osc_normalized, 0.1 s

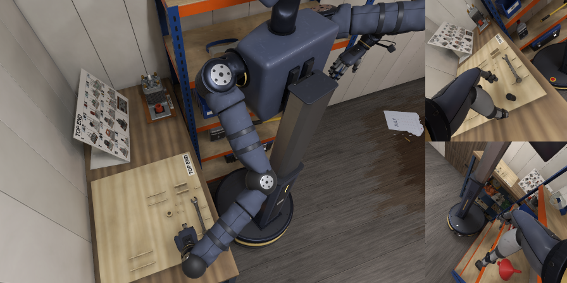R 16 -467 242, 0 0 -100, 13 99 0, 96, tips 15 -12 123, 21 106 124, 4 106 125, -13 107 122, -28 104 102. L -165 510 108, 0 0 -100, -97 25 0, 80, tips 15 -1 125, 23 -94 127, 6 -97 126, -10 -40 66, -21 -39 60. Base. Camera -417 558 1135, 47 -30 -83, -58 -81 -4

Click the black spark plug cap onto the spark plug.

[0.000, 0.000, 0.000, 0.000, 0.000, 0.000, -1.00, 0.000, 0.000, 0.000, 0.000, 0.000, 0.000, 0.000, 0.000, 0.000, 0.000, 0.000, 0.000, 0.000, 0.000, 0.000, 0.000, -0.008, -0.053, -0.005, 0.004, -0.011, -0.35, 0.000, -0.024, 0.001, -0.001, 0.027, -0.002, 0.000, 0.032, 0.000, 0.000, 0.000, 0.000, 0.000, 0.000, 0.000, 0.000, 0.000, 0.000]
